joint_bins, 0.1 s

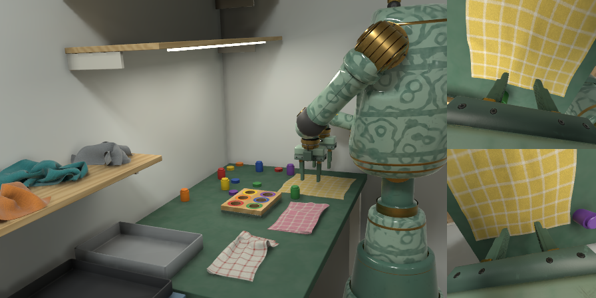R joints -4 6 7 110 141 129 40, 316 -303 60, 1 1 -100, 100 -1 1, 50. L joints 45 -14 -86 63 72 -99 18, 317 -134 56, 1 0 -100, -100 1 -1, 50. Torso joints 460. Base. Camera -101 1443 579, 43 -87 -24, -90 -43 -5

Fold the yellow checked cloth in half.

128 126 129 125 129 124 128 116 127 128 127 125 127 132 126 116 128 128 128 128
